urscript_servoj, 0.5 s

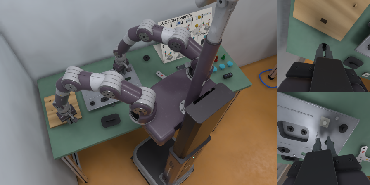R joints -28 58 21 70 1 30 17, 470 36 98, 0 1 -100, 18 -98 -1, 21. L joints 41 57 23 79 -1 22 -40, 388 471 79, 0 1 -100, 0 -100 -1, 11. Torso joints 886. Base. Camera -344 530 1365, 42 -33 -85, -62 -79 0
servoj([-0.4974, 1.0157, 0.3673, 1.2279, 0.0121, 0.5235, 0.3030]) # right
rq_move(197) # right
servoj([0.7090, 0.9882, 0.3952, 1.3740, -0.0105, 0.3763, -0.7027]) # left
rq_move(224) # left
set_torso([0.886])
set_base([0.000, 0.000, 0.0000])

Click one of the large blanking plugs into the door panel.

servoj([-0.2477, 0.8076, 0.5102, 1.4911, 0.0027, 0.3332, 0.0609]) # right
servoj([0.5978, 0.8239, 0.4694, 1.5584, 0.0027, 0.2887, -0.4863]) # left
rq_move(254) # left
set_base([0.000, 0.000, -0.0001])
